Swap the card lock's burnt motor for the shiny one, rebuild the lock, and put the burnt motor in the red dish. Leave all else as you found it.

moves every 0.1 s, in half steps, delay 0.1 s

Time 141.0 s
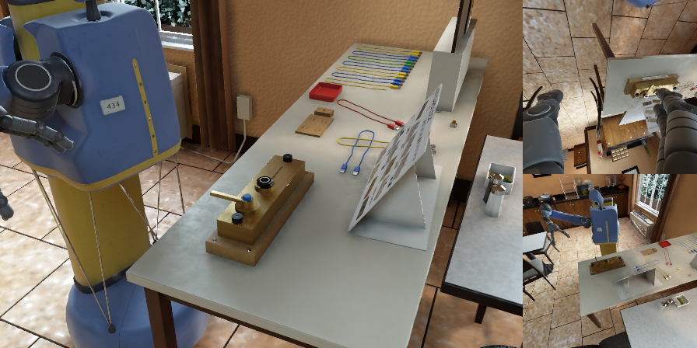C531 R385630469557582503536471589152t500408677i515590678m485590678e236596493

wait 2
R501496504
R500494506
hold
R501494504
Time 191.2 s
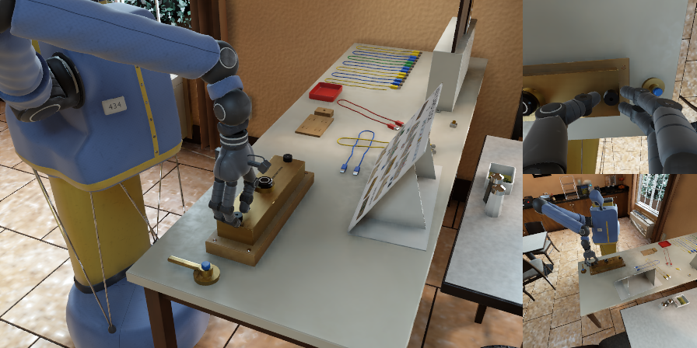C531 R482674497500600501438500422031t500473676i515527678m485526678e384544468

R501498502498598499500e503526482
R499498502499598502500
R499496502500598500500e501524484
R500498500500598500500
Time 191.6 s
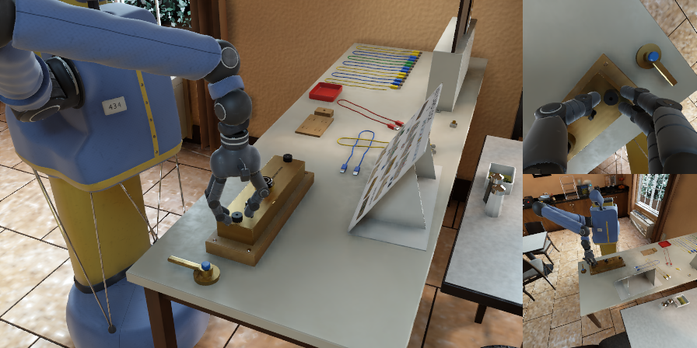C531 R482674497500600500401500484031t500473676i515526678m485526678e384549465

R500498500500598500500e501524484
R500498500500598500500
R499498502498596499500e501508496
R499498502498592501500
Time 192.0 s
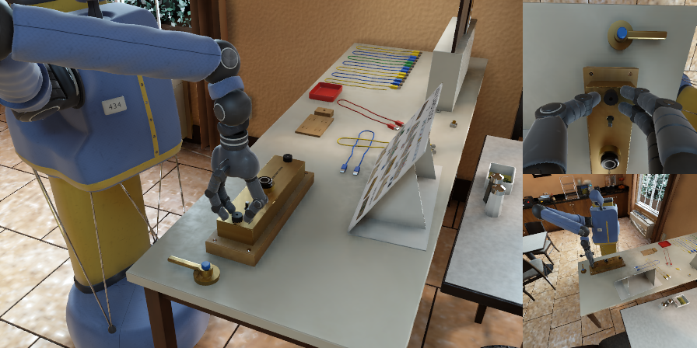C531 R482674497500600501417500555031t500473676i515526678m485526678e384554461

R499496504500588500500e502510494
R498498501500592500500
R498496501500594500500
R499498502500596500500e500524485
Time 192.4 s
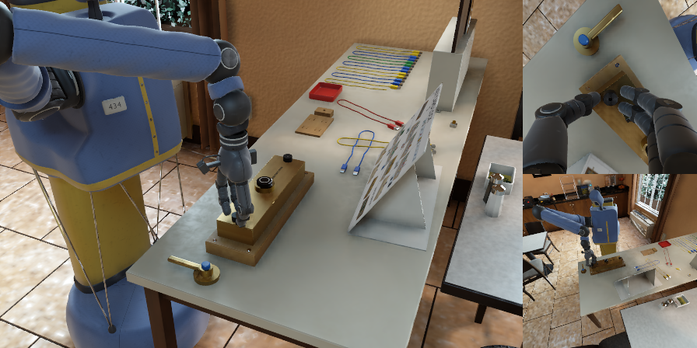C531 R482674497500600500471500596031t500473676i515526678m485526678e384556460

R499498504500596500500
R499498504500594500500
R497498503499594502500e503518490
R499498504499594502500
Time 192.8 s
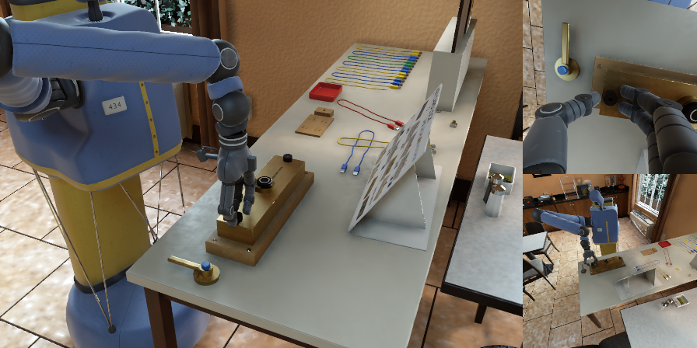C531 R482674497500600500533499595031t500473676i515526678m485526678e383560457

R499496504498596499500
R499498504498596499500e499520489
R499498504500592500500t500504500i500495500m500496500
R499498504500592500500t500505500e501518490
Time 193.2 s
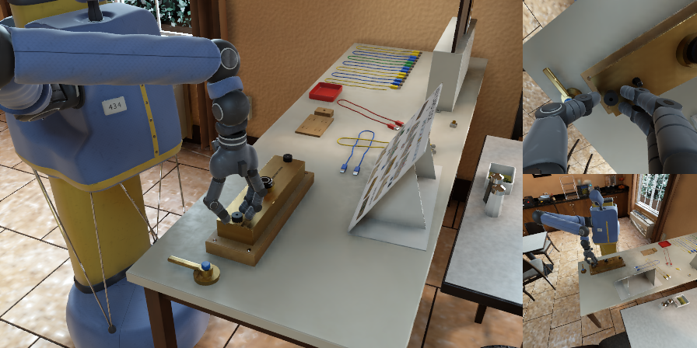C531 R481674497500600500591500542031t500473676i515526678m485526678e384564456

R499498504500594500500i500494500m500495500
R501498504500596500500t500505500i500494500m500495500
R501498504500596500500t500505500i500494500m500495500e502518492
R501498504498586499500t500505500i500494500m500495500
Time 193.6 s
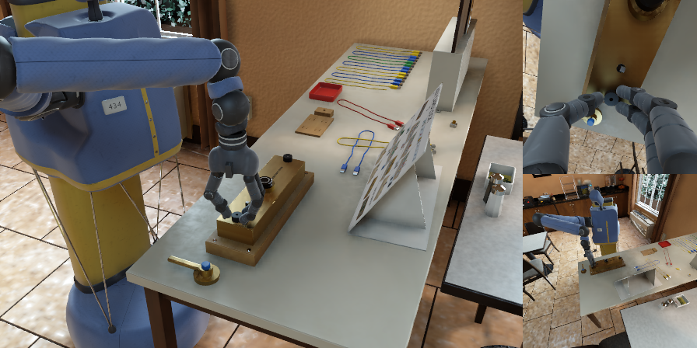C531 R481674497500600500596500473018t500479676i515519678m485520678e384568453

R501496504498552499500t500499500i500499500m500495500e502500501
R501498504500518500500t500502499i500498499m500499500e498488506
R501498504500498500500t500507497i500494497m500496498e497480510
R499498504500484500500t500513495i500490496m500493497e497482510
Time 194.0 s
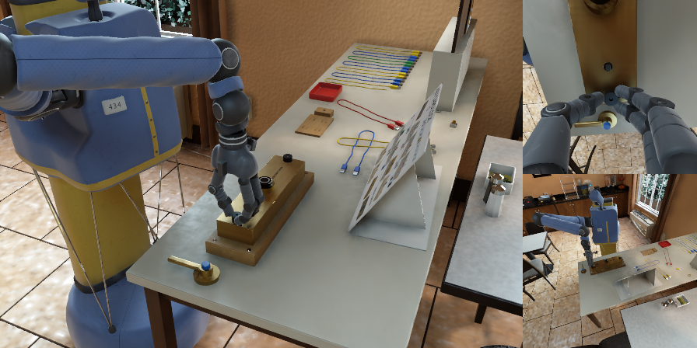C531 R481674497500600500583500444016t500479677i515518679m485518678e384567454

R499496502500452500500t500511496i500491497
R499496502500422500500e496486507
R500496500500408500500t500511496m500493497
R499496502500406500500t500512496i500491497m500492497e498484508
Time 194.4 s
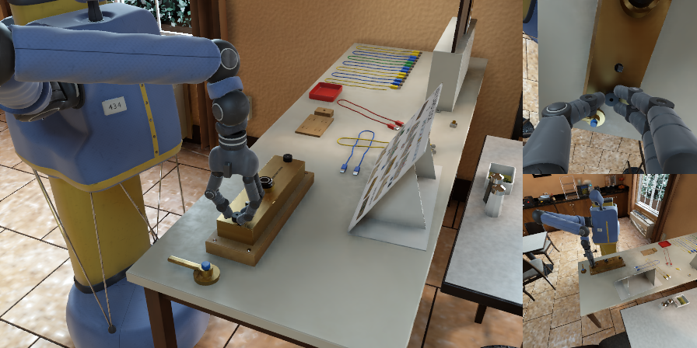C531 R481674497500600500598500482013t500481676i515516678m485517678e384563456

R499496502500406500500t500513495i500490497m500491497
R501496502500406500500t500514494i500490496m500490496e500486508
R501496502500404500500
R501496502500404500500e501484511
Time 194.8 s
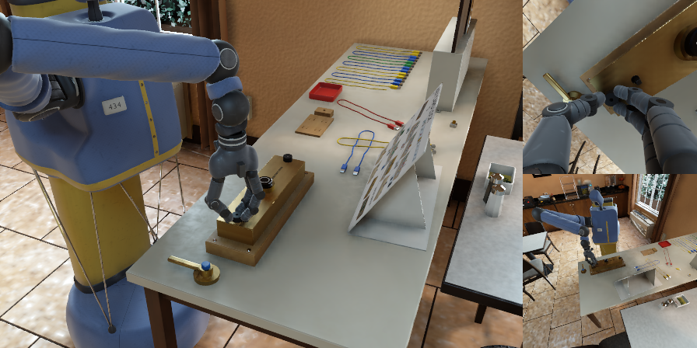C531 R481674497500600500586500551012t500481676i515515678m485516677e383559458

R501496502500406500500
R501496502500406500500e503484511
R501496502500408500500
R503496505500412500500
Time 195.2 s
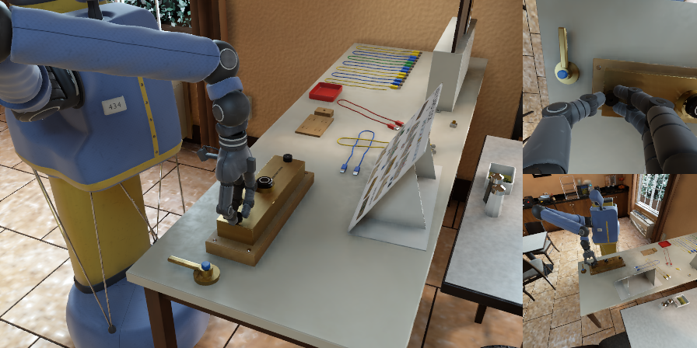C531 R482674496500600500533500595012t500481676i515515678m485516677e383555461

R501496504500410500500
R501496504500406500500
R503496505500404500500
R503496505500400500500
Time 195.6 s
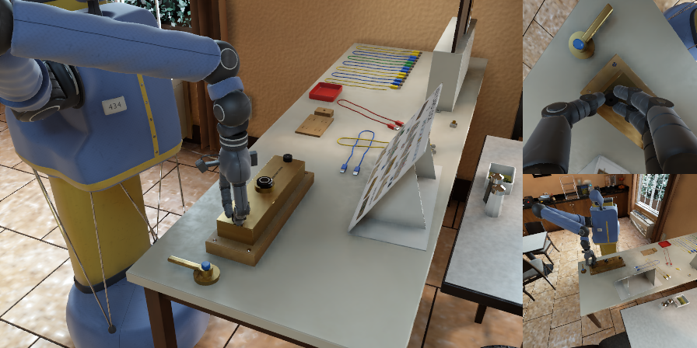C531 R482674496500600500465500594012t500481676i515515678m485516677e384552462

R501496504500402500500e502484513
R500496506500402500500
R500496506500402500500e502480515
R500496506500402500500
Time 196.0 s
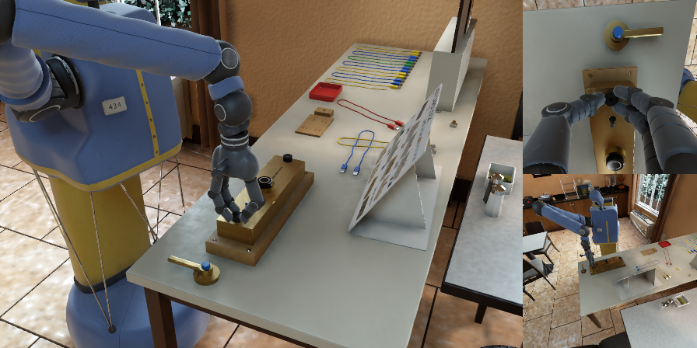C531 R482674497500600500411500545012t500481676i515515678m485516677e384548465

R500496506500402500500e502480515
R498496506500402500500
R498496506500402500500e501480517
R499498504502402501500
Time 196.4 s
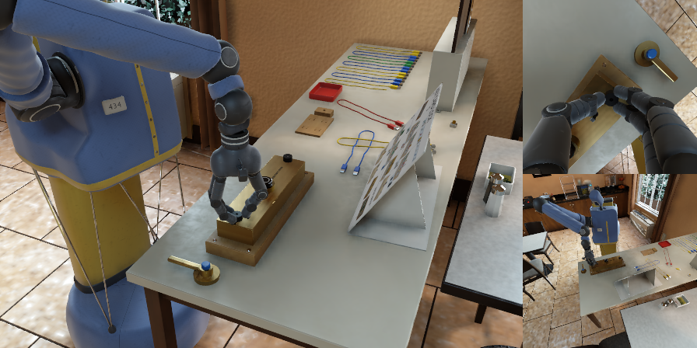C531 R482674497500600500403500474012t500481676i515515678m485516677e385543470

R498498506502400501500e501482517
R497498503500402500500
R497498503500400500500e502478520
R497498503500400500500
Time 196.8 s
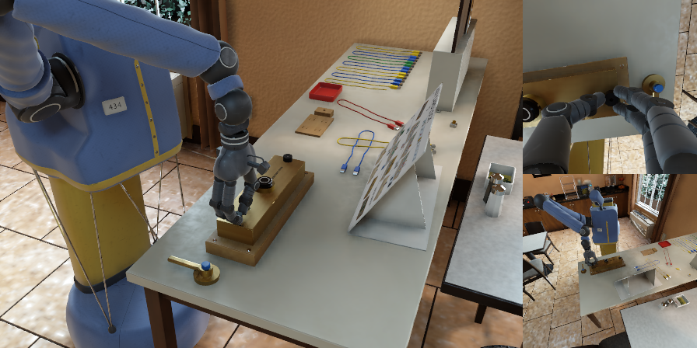C531 R482674497500600500439500421012t500481676i515515678m485516677e385538474

R499496504500402500500
R497496503500404500500e504480522
R498496501502402501500
R499496502502412501500
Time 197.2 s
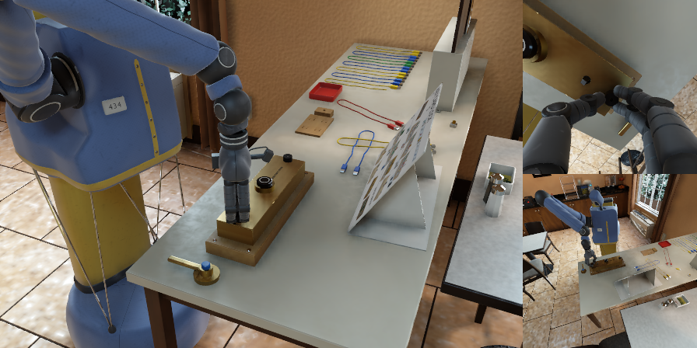C531 R482674497500600500509500400012t500481676i515515678m485516677e386533479

R499498502500446500500
hold
hold
R499494502t500509497i500494498m500494498
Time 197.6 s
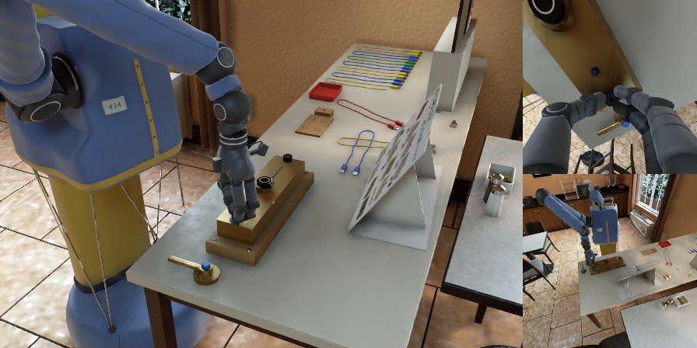C531 R482674497500600500549500413012t500481676i515515678m485517677e386531482

R499486502
R499476502500502500500e488506490
R501468502500512500500e484516478
R502468499500528500500e486514479
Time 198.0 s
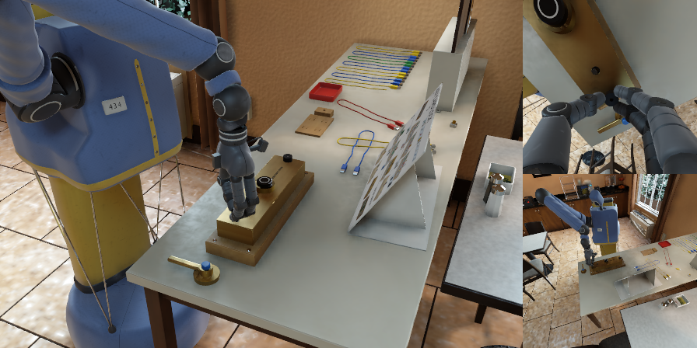C531 R482670497500600500548500412013t500481676i515516678m485517677e385530482

R511476478500552500500e495528469
R520486454500576500500t500510496m500493497e501552450
R528494435500592500500t500512496i500492498m500491497e509558450
R530498428498598501500t500513495i500491497m500490496
